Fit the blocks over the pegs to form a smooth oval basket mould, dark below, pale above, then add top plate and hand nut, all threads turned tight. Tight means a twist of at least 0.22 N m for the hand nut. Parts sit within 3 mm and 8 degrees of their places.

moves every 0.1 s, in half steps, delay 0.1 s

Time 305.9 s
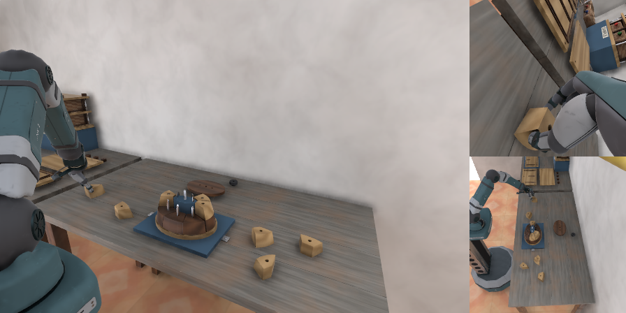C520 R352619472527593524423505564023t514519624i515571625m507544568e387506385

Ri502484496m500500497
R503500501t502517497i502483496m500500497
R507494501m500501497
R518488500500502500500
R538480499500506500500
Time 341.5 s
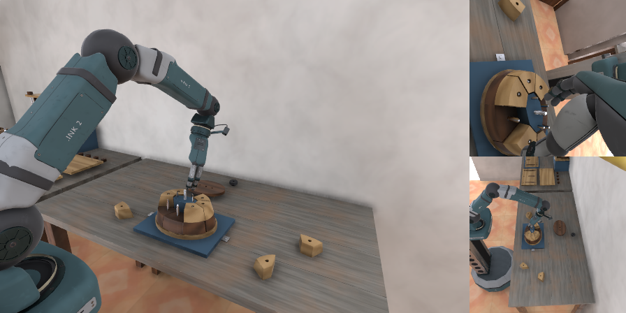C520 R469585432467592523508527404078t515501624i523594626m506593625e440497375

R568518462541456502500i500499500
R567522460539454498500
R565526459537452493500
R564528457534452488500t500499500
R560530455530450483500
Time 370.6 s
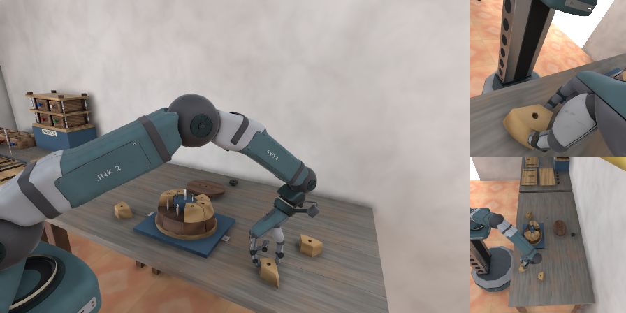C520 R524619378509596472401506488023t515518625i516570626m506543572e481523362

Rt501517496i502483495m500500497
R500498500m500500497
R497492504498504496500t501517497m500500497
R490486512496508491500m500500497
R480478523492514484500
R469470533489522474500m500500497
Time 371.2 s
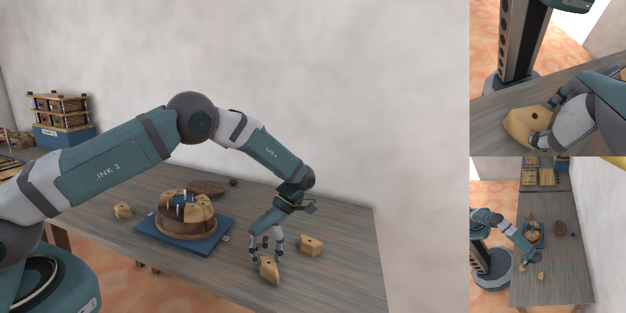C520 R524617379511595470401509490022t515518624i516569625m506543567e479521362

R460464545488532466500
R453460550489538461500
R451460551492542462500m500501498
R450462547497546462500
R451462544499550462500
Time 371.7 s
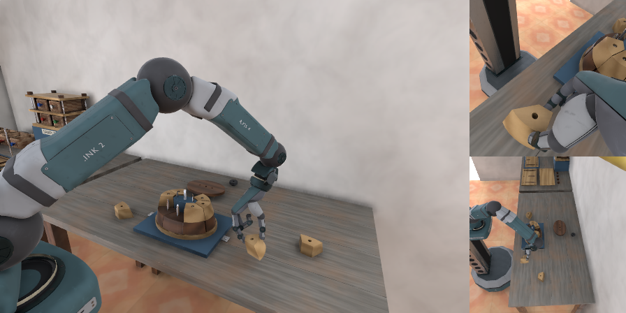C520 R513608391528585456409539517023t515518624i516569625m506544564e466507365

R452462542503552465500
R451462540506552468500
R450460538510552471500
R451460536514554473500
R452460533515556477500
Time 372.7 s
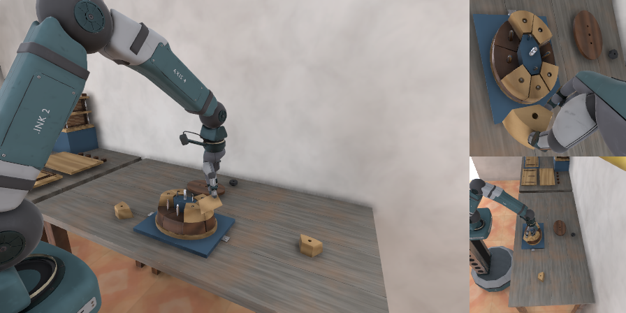C520 R485587411515584448491554584023t515519624i516569625m506544563e437483354

R445472520530554497500
R444476519531554500500t502518497m500501500
R444478517533552504500
R444482514534550506500
R445486511538550508500
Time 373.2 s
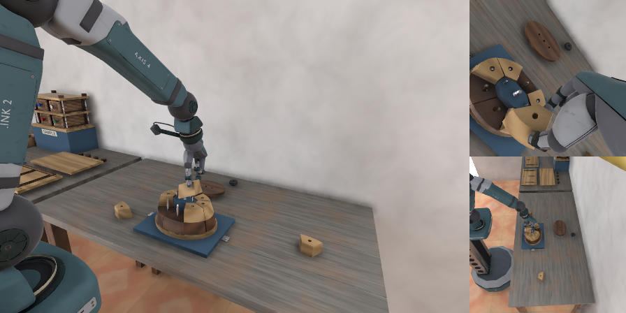C520 R470580417496595470536529589023t515519625i516569625m506545563e424476341

R445498510538548513500
R445510507537544515500
R452524506535538516500
R460534504529530514500
R471538501519520511500
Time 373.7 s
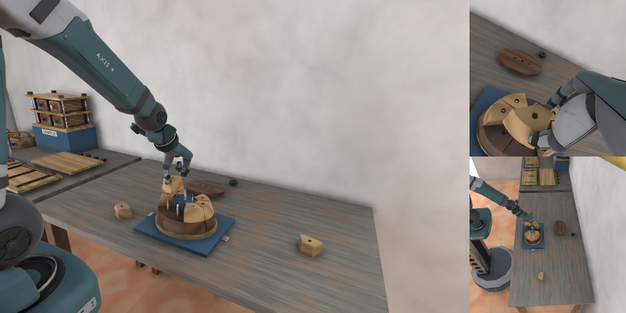C520 R455581420480598508569508572023t515519625i516569625m506545563e417474331

R482536500511512508500
R492524502
R497514499
R500508500
R500502500
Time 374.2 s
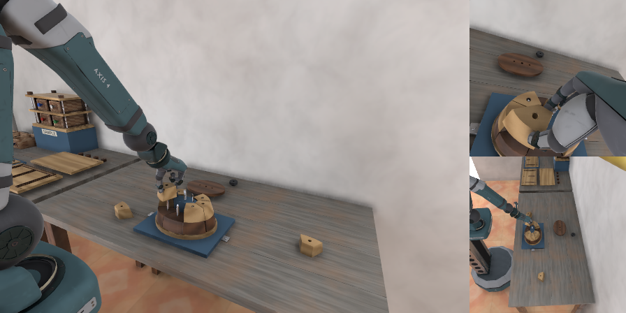C520 R451589421476595520575505566023t515519625i516569625m506545563e418475334

hold
hold
R500500500
R501504502
R499506503498498501500
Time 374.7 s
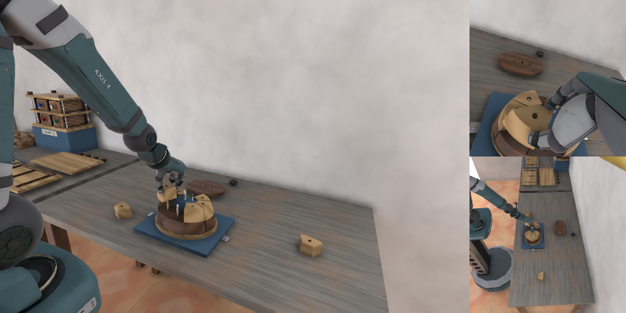C520 R451589421476595520575505566023t515519625i516569625m506545563e418475334

R499508503496498500500
R498510501
R498512501498498501500
R500512500
R501512502
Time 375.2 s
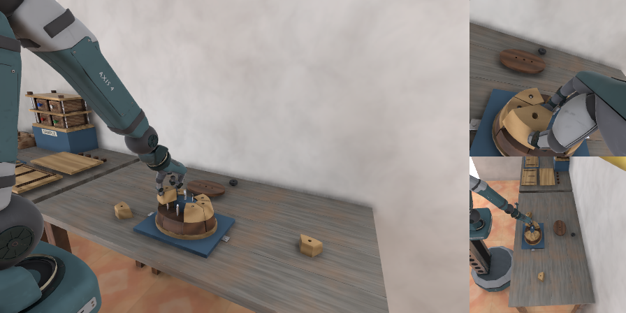C520 R451592421475595517574507567023t515519625i516569625m506545563e420475337

R500512500500500500500
R500512500
R500510500
R501510502
R500512500
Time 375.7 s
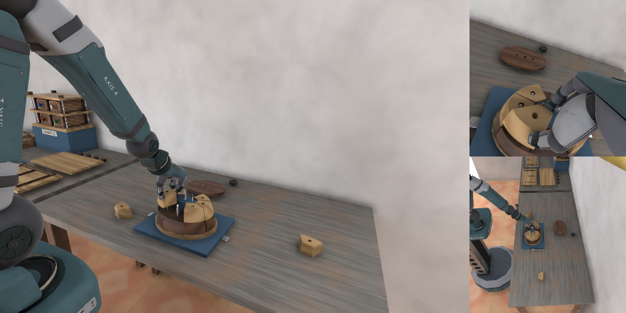C520 R451595421475595517574507567023t515519625i516569625m506545563e421476340

R500512500
R500510500
R500508500
hold
hold
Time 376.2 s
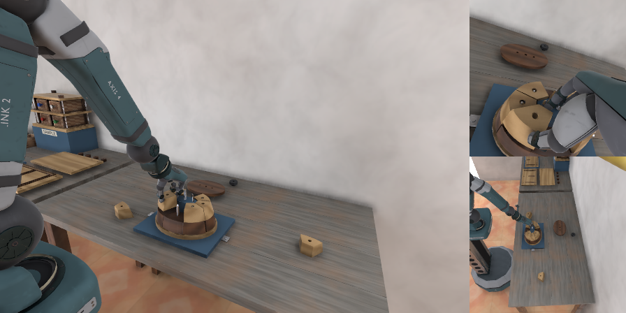C520 R451598421475595517574507567023t515519625i516569625m506545563e422476342

hold
Rt502510498i501491498
Rt500501500i500499500
Rt500498500i500502500
Rt499496500i500504500
Rt500497500i500504500
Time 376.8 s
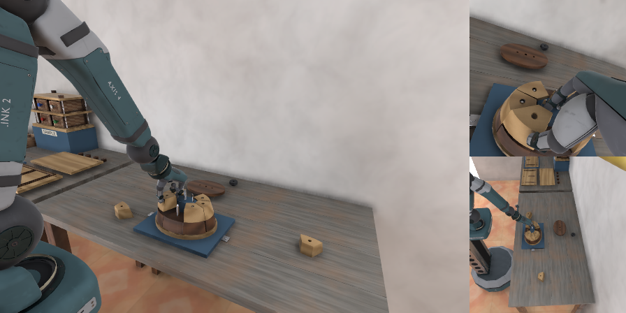C520 R451598421476595517574507567026t516516625i516570625m506545563e422476342

Rt500498500
Rt500501500i500503500
Rt500501500
hold
Ri500502500
R500498500
R500492500
R500482500
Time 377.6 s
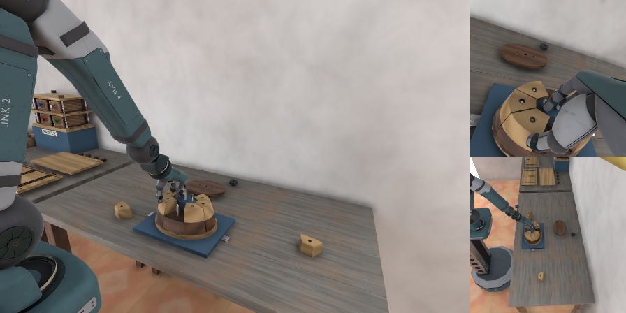C520 R451598421475595517574507567030t515515625i516574625m506545563e422476342

R501470502
R500466500i500501501
R500470500t500501500m500499504
R500478500i500501500m500498507
Rt500502500m500498507
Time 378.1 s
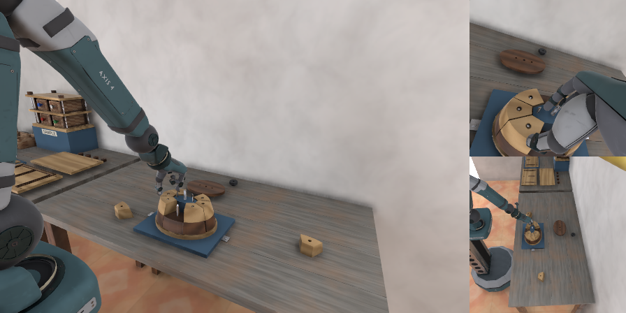C520 R451590421476595517574507567030t515515625i516576626m506545565e419475336

Rm500500506
Rm500500505
hold
R498498501t500490500i500511500
R496494502
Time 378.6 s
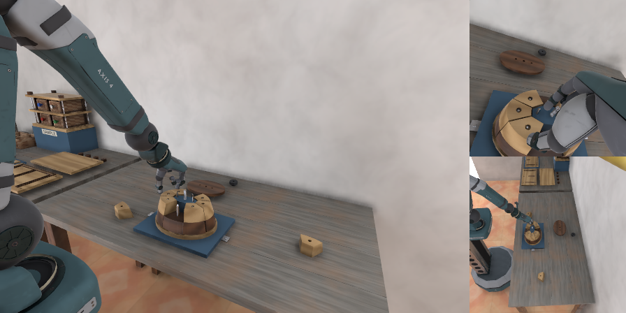C520 R451590421475595517574507567028t516517625i516576625m506543574e419475335

R487494509504500500500
R471500519510498502500
R452510530513498505500
R434524537519496506500
R418538541522494509500
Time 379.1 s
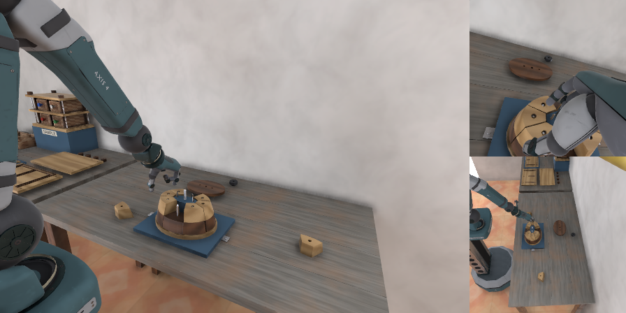C520 R443590426473593524573504568043t516507625i516587625m506543574e418475336

R407546542524494513500
R403550539525494514500
R401550534526492516500
R400552527524492517500
R402552522522490518500
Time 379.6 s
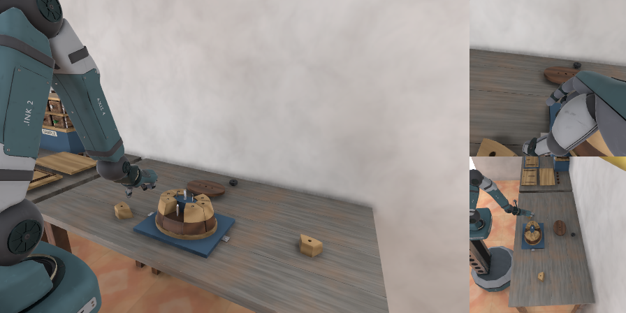C520 R419602437461582541569496573043t516507625i516587625m506543574e418480355

R412550517518490518500
R429544510514492515500
R450536507510494511500
R472524503505496506500
R487514500
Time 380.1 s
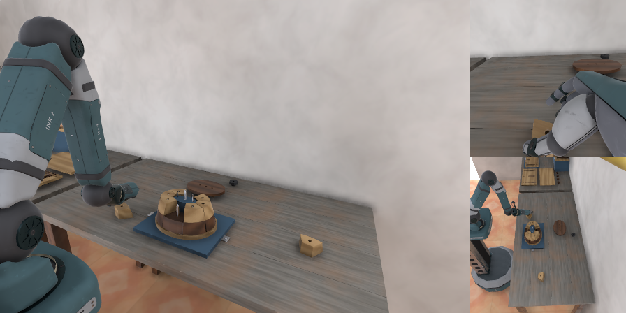C520 R401613440448571548564495576043t516507625i516587625m506543574e412492376

hold
hold
hold
R500504500t500503500i500495500
R500510500
R501516502501500502500t500504500i500495500
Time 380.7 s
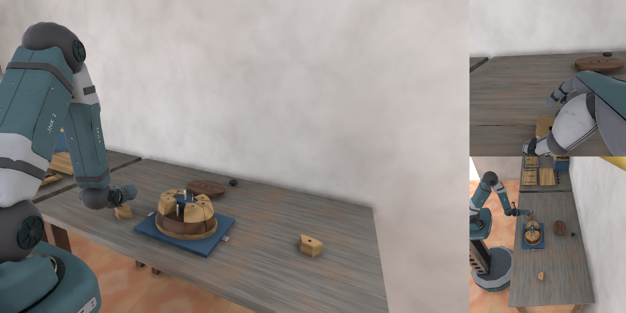C520 R400615440448570548564495577042t516507625i516586625m506543574e411494379

R501520502i500495500
R502520499503500501500t499502500i499495500
R502514499t499503500i499495500
R500506500500500500500i500495500
Rt500503500i500495500
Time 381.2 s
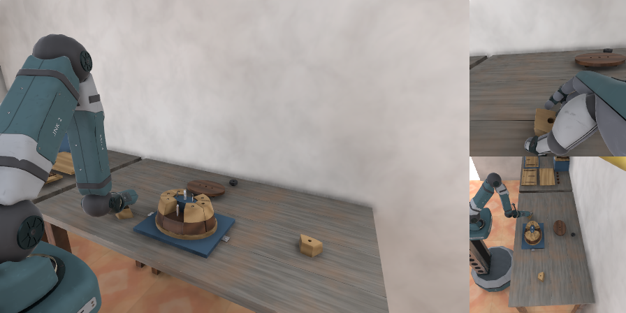C520 R400619441448569549564494576034t515511625i515578625m506543574e411499384

Rt500503500i500495500
Rt501504500i500495500
Rt500505500i500495500
Rt500505500i500495500
Rt500505500i500495500
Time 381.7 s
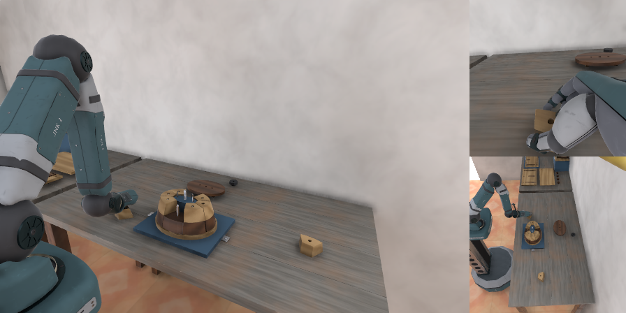C520 R400619441447570549564495576025t515516625i515571625m506543574e411499384

Rt500502499i500498499
Rt501505499i501496499m500500498
Rm500500497
Rt500506499i500495499m500500497
Rm500500497
hold
R500500500496498496500
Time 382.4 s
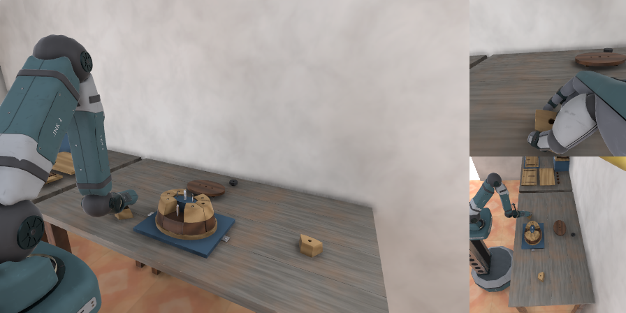C520 R400619441448570549564495576022t515519624i515569625m506543570e411499384

R501500502493494490500m500500498
R499498503488490484500
R497498504485486478500
R497498504484482477500
R497498504483480475500
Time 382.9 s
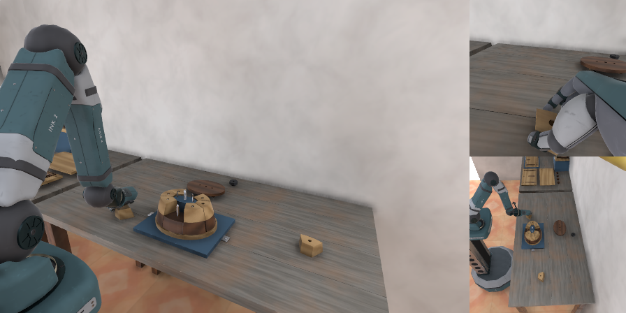C520 R400619441453580538556494582022t515519624i515569625m507543568e411495380

R496498504485478474500
R496498504486476476500
R497498504488476475500
R497498504490474476500
R497498504492474475500
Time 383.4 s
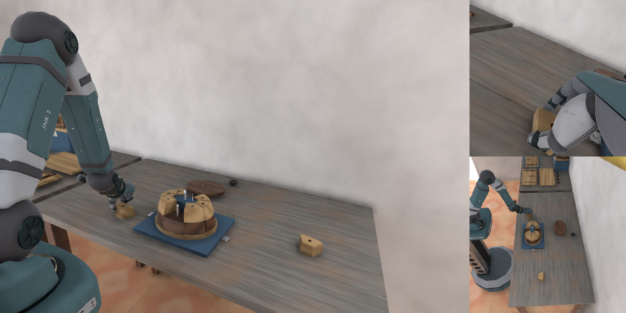C520 R399619441468593518536494593022t515519624i515569625m507543568e411491374

R495498503493474477500
R495498503493474477500
R496498502496472478500
R496500502497472477500
R496500500498472479500
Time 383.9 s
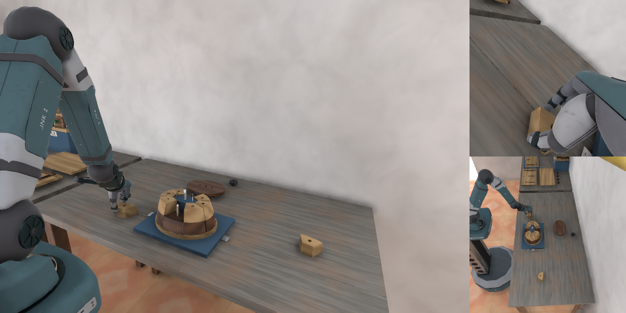C520 R399619441486599507510494599022t515519624i515569625m507543568e410489372

R496500500498472479500
R496500500500476482500
R496500500500482487500
R498500501500488491500
R500500500
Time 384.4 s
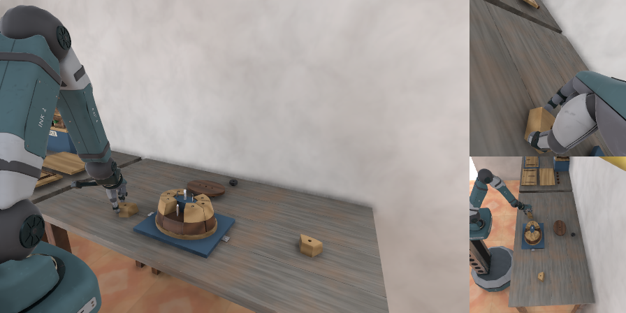C520 R399619441502600505488495599022t515519624i515569625m507543568e409489372

hold
hold
Rt499506500i501493499
Rt500511498i502488497
Rt501517497i503483496m500501498
R500498500m500500497
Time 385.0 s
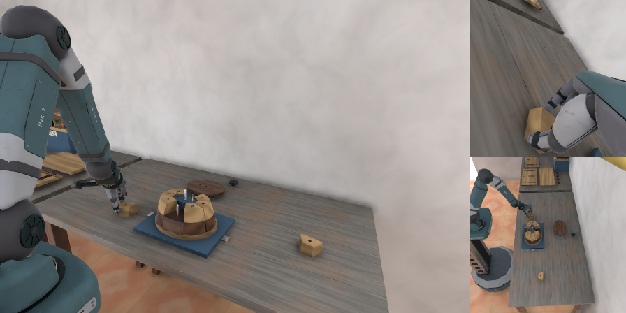C520 R399619441502600505487495599022t515519624i515568625m507543568e409489371

R504492500500502500500m500500497
R510484502m500501498
R524470504500506500500m500501498
R539456507500510500500
R555444508500512500500
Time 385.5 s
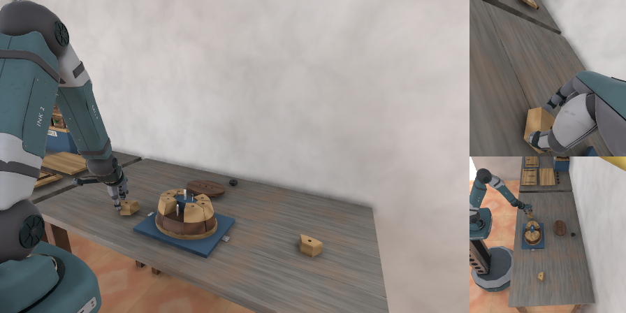C520 R401616442502600505489495599022t515519624i516568625m506545564e410487369

R569434508499516498500
R577430507499516498500
R582430504499518498500
R585434500500518500500
R589436499502520499500
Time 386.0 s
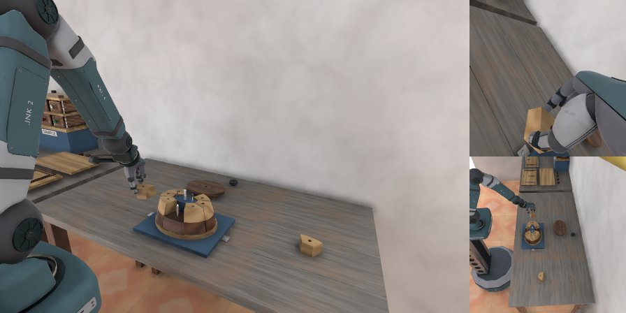C520 R419599444503600504503495600022t515519624i516568625m507545563e416480355

R593444494501520497500
R596454491499520498500
R600466486499522498500
R603474483499522498500
R594492478499520498500
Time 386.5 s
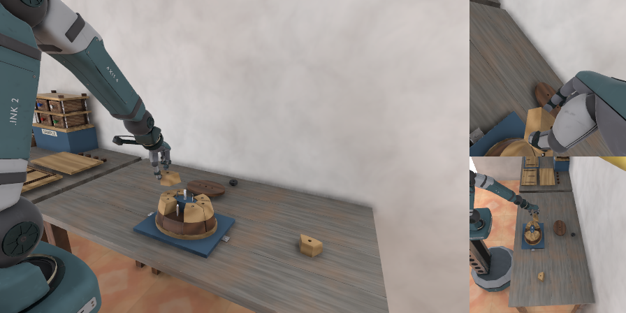C520 R442585442505600504522495597022t515519624i516568625m507545563e419477346

R582508477499518498500
R564520482499514498500
R545524487499508498500
R527522491499504498500
R513518494
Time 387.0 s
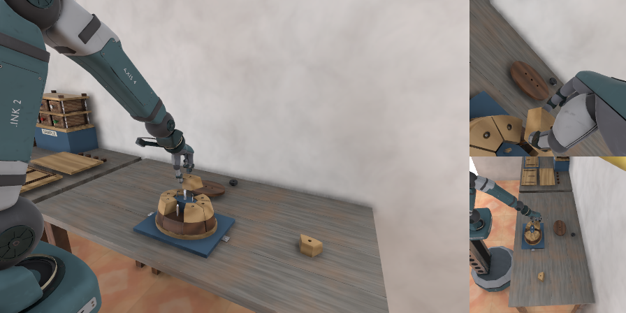C520 R461587438506600503535495593022t515519624i516568625m507545563e424478347

R505510497502502499500t503517497
hold
hold
hold
R498500501499498498500
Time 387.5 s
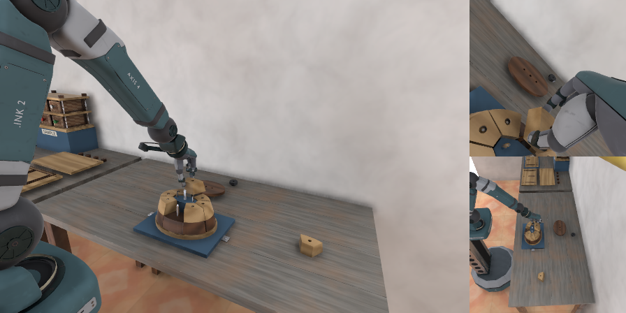C520 R463589437506600503537495593022t516519624i516568625m507545563e425478348

R496504502499496498500
R496508502498494496500
R496510502498494496500
R497510504499496498500
R496510502501498497500
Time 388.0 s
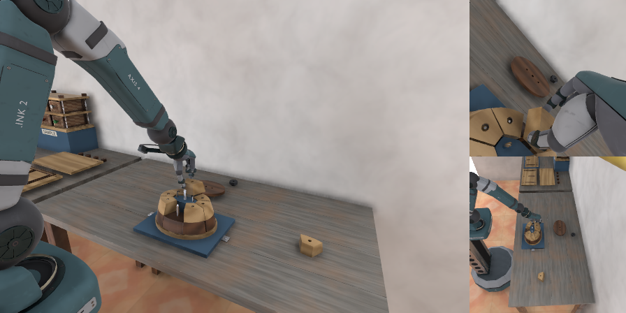C520 R462591437508600502533495594022t516519624i516568625m507545563e425479349

R498512501
R499512498500500500500
R499510498
R499510498
R499510498
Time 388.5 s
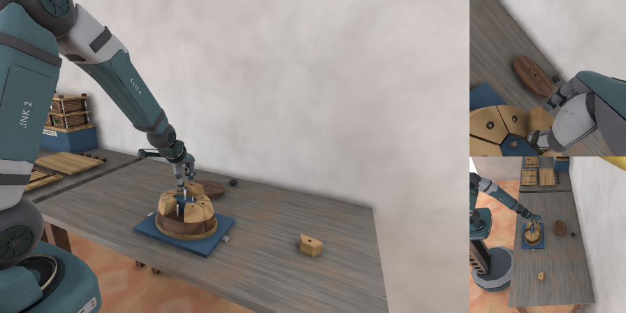C520 R461594437509600503532495595022t516519624i516568625m507545563e426479351

R502512499
R502512499
R500510500
R500508500
R500508500
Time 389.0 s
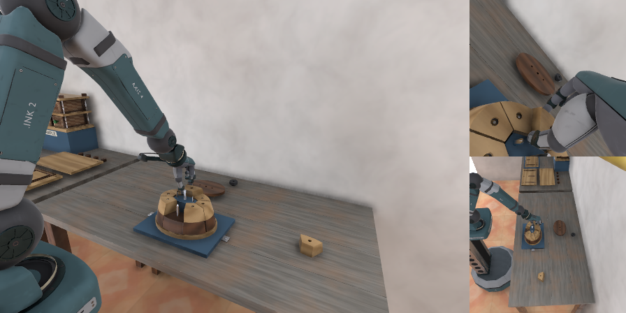C520 R461597437509600503532495595022t516519624i516568625m507545563e427480353

R502506499
hold
R500500500t500517496
hold
hold
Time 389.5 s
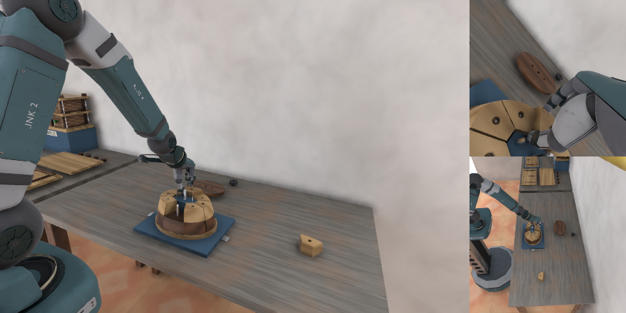C520 R462598437509600502532495594022t516519624i516568625m507545563e427481354

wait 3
R500498500
hold
R500498500
hold
hold
Rt501512498i501487497
Rt500504499i500496499
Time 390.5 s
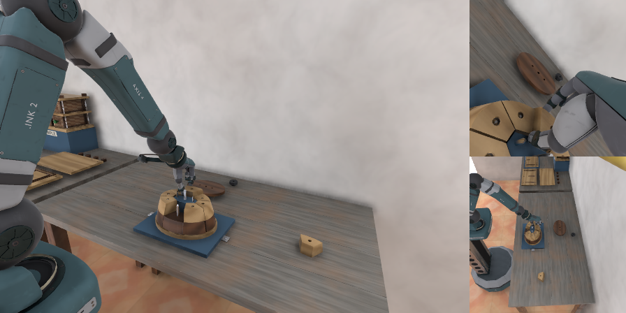C520 R461598437509600503532495595022t515520624i516568626m507545563e427481354

Rt500499500i500501500
Rt500497500i501503500
Rt500496500i501504500
Rt500497500i500504500m500500501
Rt500501500i499504500m500499505
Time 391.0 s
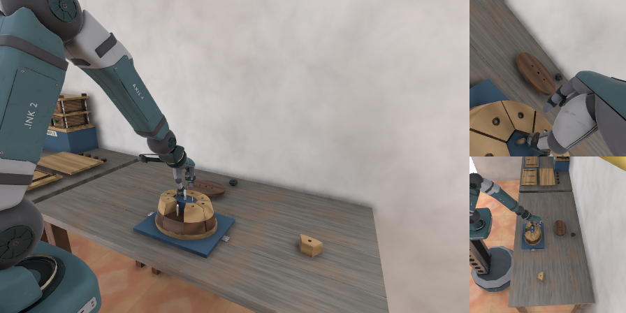C520 R461597437509600503532495595027t515516624i516572626m507545563e427481354

Rm500500506
Rm500500506
Rm500500506
Rt500501500m500499505
R500494500
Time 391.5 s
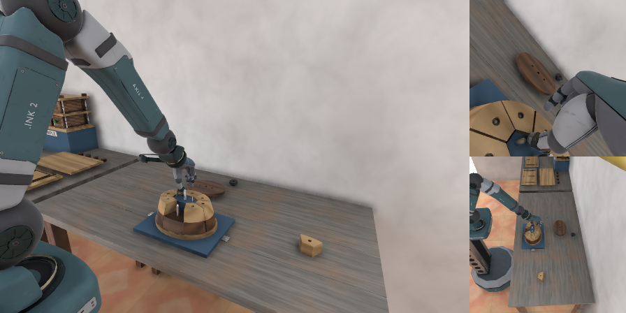C520 R461597437509600503532495595027t515518624i515575626m507544572e427481354

R500486500
R500474500
R502466499
R502468499
R500476500
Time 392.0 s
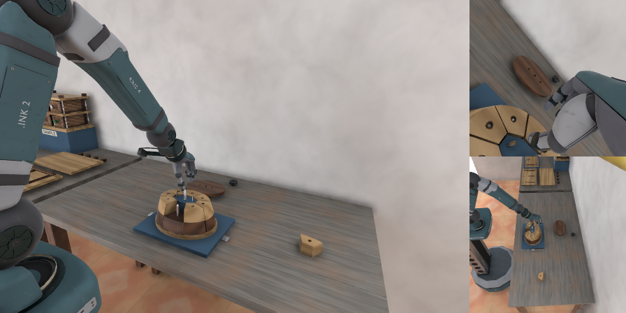C520 R462592437509600503532495594026t515518624i515575626m507543574e426479350

R500488500
hold
hold
R503494501t500495500i500506500
R509488500t500489500i500512500
R527488500500502496500
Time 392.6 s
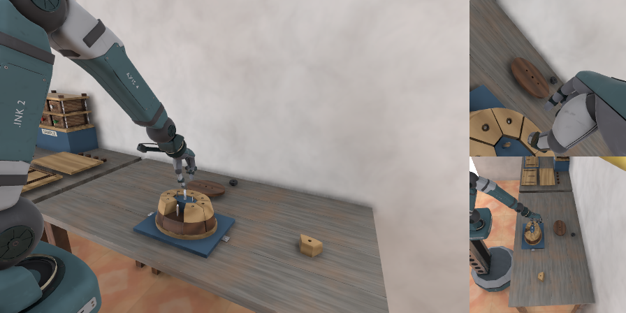C520 R462589437509600503532495594027t515517624i515576626m507543574e425478348

R547494499499502494500
R570502497497504490500
R589512494498504487500
R599522489497504486500
R606528483496504484500
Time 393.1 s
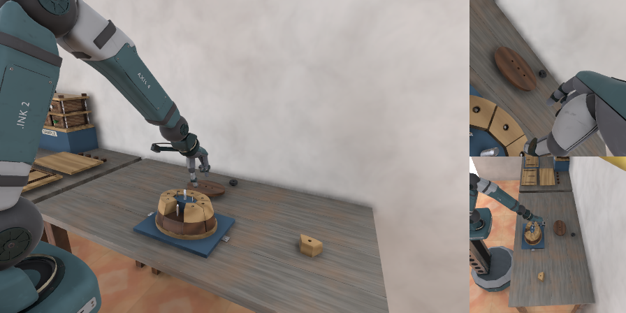C520 R476588437516599501534493594042t515507624i515587626m507543574e429480350

R607530478496504484500
R607530474496506484500
R607530467496506484500
R605528464495506485500
R602528458495504485500
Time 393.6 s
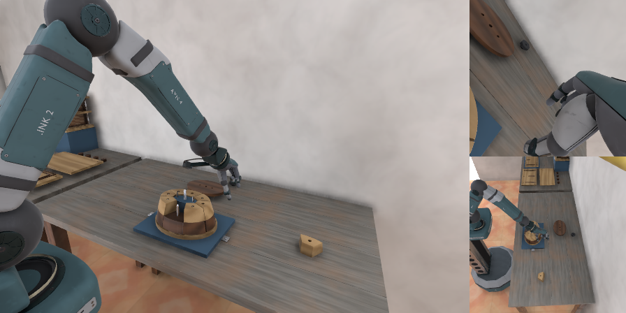C520 R504596431529596497537492593042t515507624i515587626m507543574e441486356

R599528453493504486500
R598528449493506486500
R597528448493506486500
R595528444493506486500
R591528440492506488500
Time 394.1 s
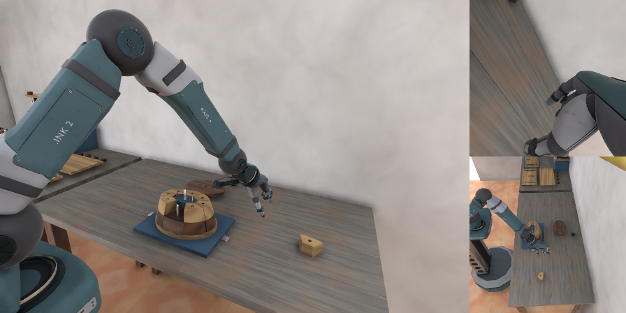C520 R531604420540591490540492591042t515507624i515587626m507543574e454493358

R583526439492506488500
R576528442492504488500
R560528450493504490500
R544524463495504494500
R526518476
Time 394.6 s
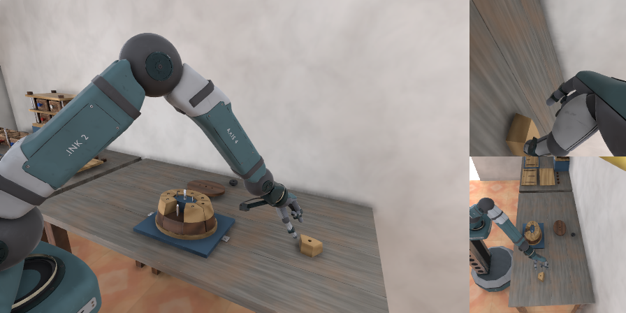C520 R552611405548586482544495590042t515507624i515587626m507543574e466500356

R512514488
R504508496499500498500
R501502497
hold
hold
